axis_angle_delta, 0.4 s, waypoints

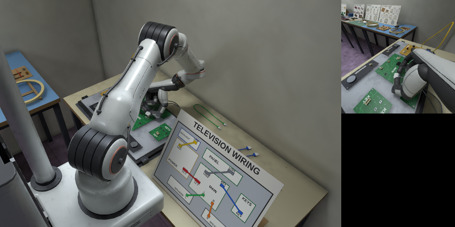R 446 350 53, -52 -14 -84, -28 96 1, 8, tips 24 45 155, 26 84 157, 9 64 89, -15 61 79, -31 60 72. Base. Camera -111 -494 967, 47 58 -67, 78 -63 0

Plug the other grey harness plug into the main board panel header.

position: 0.0 0.0 -0.5; rotation: 0.44 -0.88 -0.19 0.1; gripper: 0.0; thumb: 0.1 0.7 -0.2; index: 0.1 -0.5 -0.2; middle: 0.0 0.0 0.0; ring: 0.1 0.0 0.0; little: 0.1 0.0 0.1
base: 0.0 0.0 0.0
